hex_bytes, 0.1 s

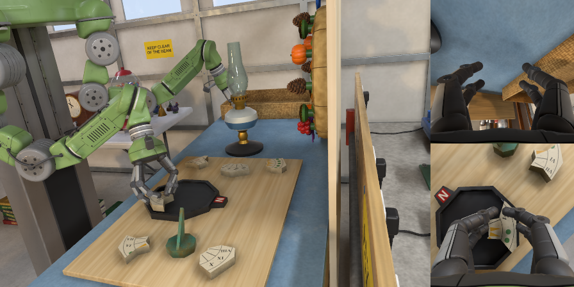R -189 387 752, 19 90 -40, -91 1 -41, 5, tips 18 -14 142, 18 8 141, -18 32 146, -18 -32 146. L 53 322 1362, 40 90 14, -17 -8 98, 68, tips 18 42 147, 18 -42 146, -18 -42 146, -18 42 146. Base. Camera 446, -4 34 94, 99 12 0

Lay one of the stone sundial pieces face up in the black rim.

7F480781F800800800F4B80080080080080080080080080080080080080080080080080080075E800800800800800800800800800800800800800800800
